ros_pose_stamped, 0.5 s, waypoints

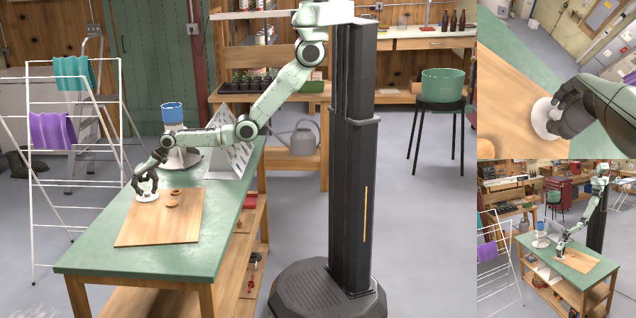R 776 -220 46, 0 0 -100, 96 -28 0, 35, tips 20 29 148, 31 83 150, 8 84 149, -13 48 80. Base. Camera 888 1737 982, -25 -89 -39, -95 30 -7
pose: {position: {x: 0.7758, y: -0.2204, z: 0.0460}, orientation: {x: 0.801, y: 0.598, z: -0.002, w: 0.001}}
gripper: {position: 0.0351}
thumb: {thumb_x: 0.0196, thumb_y: 0.0293, thumb_z: 0.1483}
index: {index_x: 0.0311, index_y: 0.0833, index_z: 0.1495}
middle: {middle_x: 0.0078, middle_y: 0.0837, middle_z: 0.1494}
ring: {ring_x: -0.0134, ring_y: 0.0483, ring_z: 0.0798}
base: {forward: 0.0000, left: 0.0000, turn_left: 0.000}

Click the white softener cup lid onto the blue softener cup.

pose: {position: {x: 0.7749, y: -0.2209, z: 0.0399}, orientation: {x: 0.801, y: 0.598, z: -0.001, w: 0.002}}
gripper: {position: 0.0200}
thumb: {thumb_x: 0.0201, thumb_y: 0.0373, thumb_z: 0.1472}
index: {index_x: 0.0302, index_y: 0.0801, index_z: 0.1491}
middle: {middle_x: 0.0083, middle_y: 0.0804, middle_z: 0.1486}
ring: {ring_x: -0.0134, ring_y: 0.0484, ring_z: 0.0786}
